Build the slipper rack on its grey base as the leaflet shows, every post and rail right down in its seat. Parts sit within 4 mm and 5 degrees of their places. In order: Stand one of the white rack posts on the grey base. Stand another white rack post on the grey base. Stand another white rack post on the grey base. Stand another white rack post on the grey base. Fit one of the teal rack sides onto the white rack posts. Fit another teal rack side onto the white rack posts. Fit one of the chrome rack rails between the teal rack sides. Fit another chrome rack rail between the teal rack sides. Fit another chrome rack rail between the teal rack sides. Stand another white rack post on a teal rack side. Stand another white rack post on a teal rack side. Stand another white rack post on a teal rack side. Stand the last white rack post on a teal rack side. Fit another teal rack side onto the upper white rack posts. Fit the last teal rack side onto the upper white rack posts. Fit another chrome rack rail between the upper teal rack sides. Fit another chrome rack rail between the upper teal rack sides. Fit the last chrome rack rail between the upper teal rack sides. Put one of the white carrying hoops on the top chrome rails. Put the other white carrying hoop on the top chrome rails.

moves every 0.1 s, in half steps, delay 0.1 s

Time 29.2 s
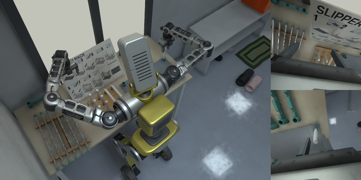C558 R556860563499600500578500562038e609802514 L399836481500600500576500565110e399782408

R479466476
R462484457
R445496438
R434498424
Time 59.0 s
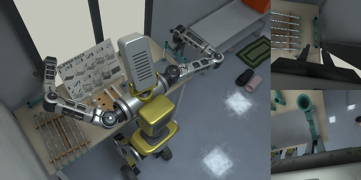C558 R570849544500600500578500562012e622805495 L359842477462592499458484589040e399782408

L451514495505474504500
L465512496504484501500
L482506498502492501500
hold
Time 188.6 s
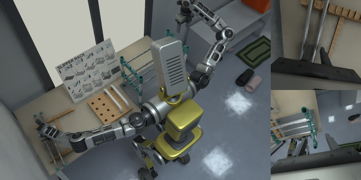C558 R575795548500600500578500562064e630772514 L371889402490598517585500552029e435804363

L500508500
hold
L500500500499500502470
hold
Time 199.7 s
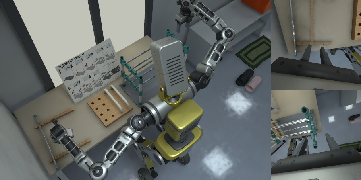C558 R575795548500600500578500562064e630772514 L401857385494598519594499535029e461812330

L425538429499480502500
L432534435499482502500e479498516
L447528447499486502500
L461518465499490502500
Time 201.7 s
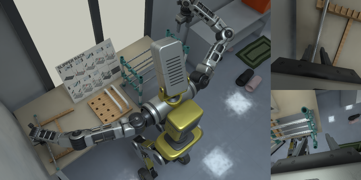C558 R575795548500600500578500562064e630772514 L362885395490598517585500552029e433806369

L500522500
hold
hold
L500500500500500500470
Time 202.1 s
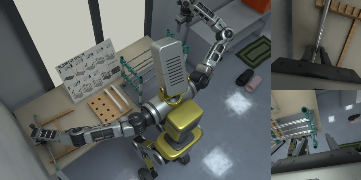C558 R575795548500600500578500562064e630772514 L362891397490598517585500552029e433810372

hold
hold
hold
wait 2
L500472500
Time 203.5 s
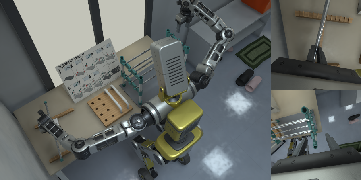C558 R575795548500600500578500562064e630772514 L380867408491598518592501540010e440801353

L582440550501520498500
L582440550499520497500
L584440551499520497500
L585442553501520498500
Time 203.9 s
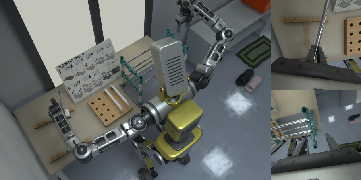C558 R575795548500600500578500562064e630772514 L397853418494598519597501526010e442801349

L583442553501520498500
L584440551501520498500e491478520
L584440551499520497500e486472527
L584442551499520497500e485468531
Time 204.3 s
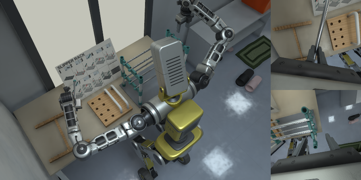C558 R575795548500600500578500562064e630772514 L415841429497598520599501512010e441798351

L584442551501520498500e485466537
L582440550500520500500e485462543
L582442550500522500500e486456550
L581442552501522498500
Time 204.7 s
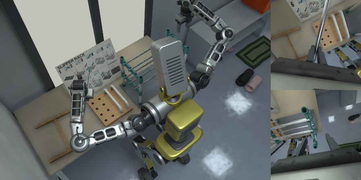C558 R575795548500600500578500562064e630772514 L433828440500598520600501497010e437791359

L582440550501520498500
L582440550501518498500
L584444551500516500500
L587456554500518500500e507444570
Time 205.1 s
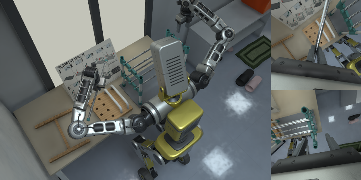C558 R575795548500600500578500562064e630772514 L449817449503598519599500484010e436780372

L591470555501520498500e513448572
L594484557501520498500e515456577
L596494559501522498500e517462583
L596498559500524500500
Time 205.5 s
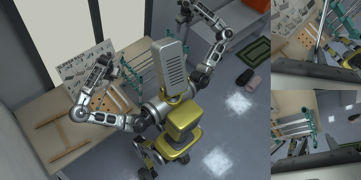C558 R575795548500600500578500562064e630772514 L470808462506598518595500469010e438769388

L596500557502524501500
L596500557503522499500
L596498559501522498500e543476587
L596498559501524498500e552478586
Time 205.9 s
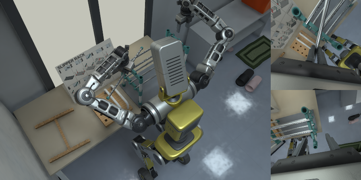C558 R575795548500600500578500562064e630772514 L491808475509598517588500453010e444763407

L596498559500524500500e557484584
L594498557502522501500e560492583
L596500557503522499500e565496580
L596500559501524498500e571500576
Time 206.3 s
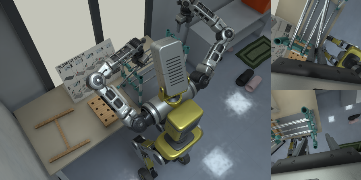C558 R575795548500600500578500562064e630772514 L509808486511598515580500440010e457759426

L596500559501524498500e578506572
L593500556502524501500e581510565
L584502551502522501500e577514557
L559514538e554514538
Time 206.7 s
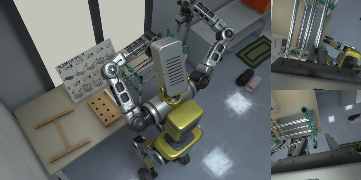C558 R575795548500600500578500562064e630772514 L533808499515598513567500426010e474760442

L532526522503504499500e526514522
L511520510e507510509
Le501504503
hold
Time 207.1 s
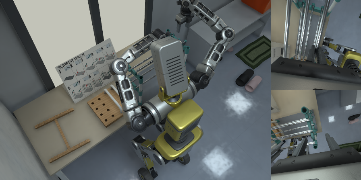C558 R575795548500600500578500562064e630772514 L542812505516598513562500422010e482763448

hold
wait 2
L501510498
L501518498498502499500
L501522498
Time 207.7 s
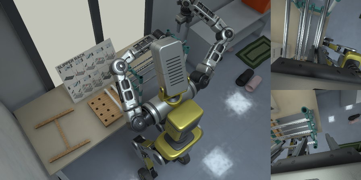C558 R575795548500600500578500562064e630772514 L542813505516598513562500422010e481763448

L500524500500500500500
L500528500
L500528500
L500518500
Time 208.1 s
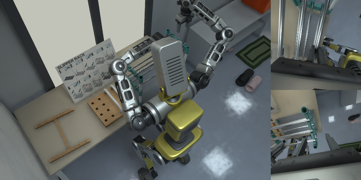C558 R575795548500600500578500562064e630772514 L542818505516598512562500421010e480766449

hold
hold
hold
L500500500
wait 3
L500500500500500500519
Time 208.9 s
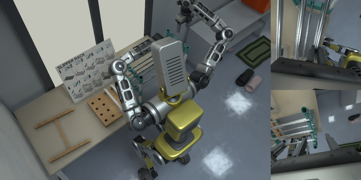C558 R575795548500600500578500562064e630772514 L542819505516598512562500421010e480767449

hold
hold
hold
L498492499
L497470497
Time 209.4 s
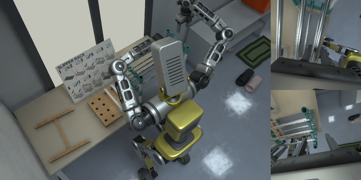C558 R575795548500600500578500562064e630772514 L542819505516598512562500421029e480767449

L491456490500496500508
L478462479500484500500
L468476470499472497500
L460486463499466496500e459474460
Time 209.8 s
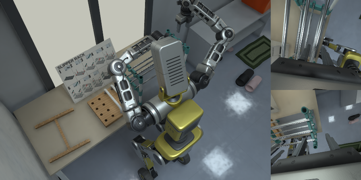C558 R575795548500600500578500562064e630772514 L539812502515598513566500425037e478763446

L456492461499464496500e457474455
L456496461499462496500e459480454
L454496462498462495500e461484454
L451496464497462497500
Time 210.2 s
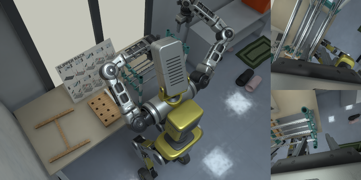C558 R575795548500600500578500562064e630772514 L531810494515597517583497445037e469758437

L451496466499462497500
L453498466499464497500
L452498468499464496500
L448498467499462496500e471490445
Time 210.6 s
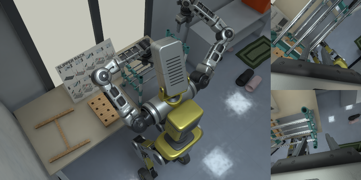C558 R575795548500600500578500562064e630772514 L520809487512597520595494470037e461756427

L444498467499462497500e471490443
L443498469499464497500e473494446
L440500472499462496500e473500446
L437502474499462496500e474504446
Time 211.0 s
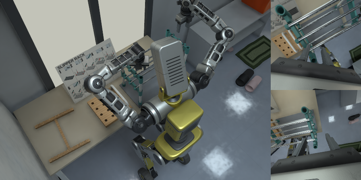C558 R575795548500600500578500562064e630772514 L508809480509597523600491498037e454754415

L437506474499462497500e476506449
L438508476499462497500e480508455
L443518480499464497500e482510460
L448540484499468497500e482516468
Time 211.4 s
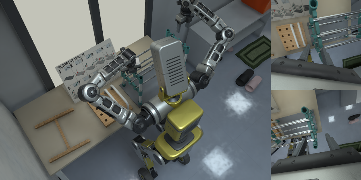C558 R575795548500600500578500562064e630772514 L495810475505597525596488526037e449756404

L454562486499472497500e480522478
L462586489499476497500e478528490
L469600491499480497500e478532501
L473606493501482498500e480534508
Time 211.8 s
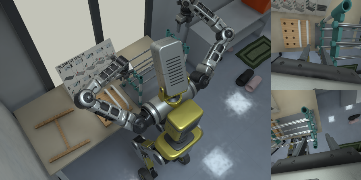C558 R575795548500600500578500562064e630772514 L485823472502597525588487546037e444760399

L473606493501484498500e481534512
L475606493501484498500
L477598494500486500500
L482578496500490500500
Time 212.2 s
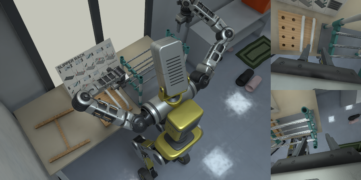C558 R575795548500600500578500562064e630772514 L479846470500597525581485557037e440768401

L488552498500494500500
L494524498500496500500
hold
hold
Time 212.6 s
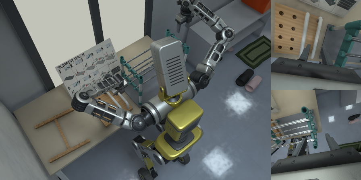C558 R575795548500600500578500562064e630772514 L476858469499597524577485562037e438774404

hold
hold
L496520511
L494542523
L494562530e493550538
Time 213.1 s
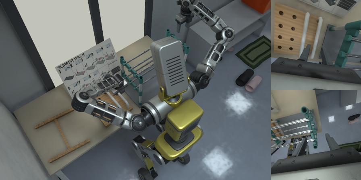C558 R575795548500600500578500562064e630772514 L476859470499597525577485562037e438774405

L494570528
L496562518
L498546506e495536513
L500524500e495524502
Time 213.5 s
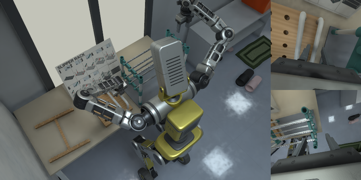C558 R575795548500600500578500562064e630772514 L475873476499597524577485562037e437784413

hold
L500500500
L500500500500500500462
hold
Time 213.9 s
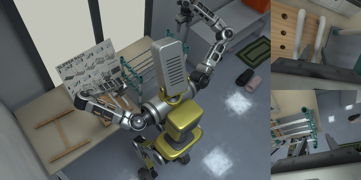C558 R575795548500600500578500562064e630772514 L475876476499597525577485562037e436787413

hold
hold
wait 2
L500474500
L499446502
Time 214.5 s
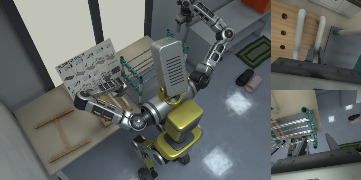C558 R575795548500600500578500562064e630772514 L475876476499597524577485562014e436787413

L494420506500498500500
L486406510500494500500
L474402519500488500500e509454475
L465404526500484500500e510456482
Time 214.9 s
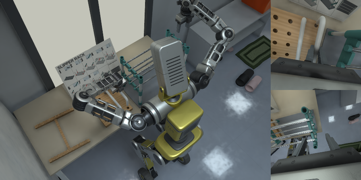C558 R575795548500600500578500562064e630772514 L474863477499597525577485562014e436780408

L463406532500482500500e512462489
L463406532500480500500e514466496
L467406533500480500500e518466504
L473402533500480500500
